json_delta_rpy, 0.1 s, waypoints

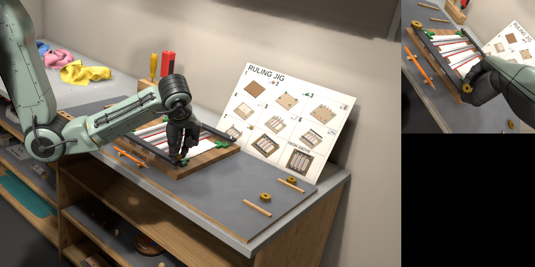R 455 -248 840, -2 -1 -100, 93 36 -2, 24, tips 19 34 149, 31 77 150, 8 77 151, -13 48 80. Base. Camera -349 -937 1406, 72 55 -42, 64 -75 12

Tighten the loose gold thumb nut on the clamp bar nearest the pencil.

{"arm": {"position": {"x": -0.5, "y": 0.3, "z": 0.3}, "rotation": {"roll": 0.1, "pitch": 0.1, "yaw": -22.3}, "grip": 0.06, "thumb": {"thumb_x": 2.0, "thumb_y": 12.0, "thumb_z": -3.1}, "index": {"index_x": -0.9, "index_y": -5.7, "index_z": -2.4}, "middle": {"middle_x": 0.0, "middle_y": -5.1, "middle_z": -3.1}, "ring": {"ring_x": 0.0, "ring_y": 0.0, "ring_z": -4.0}}, "base": {"forward": 1.1, "left": 0.0, "turn_left": 0.0}}
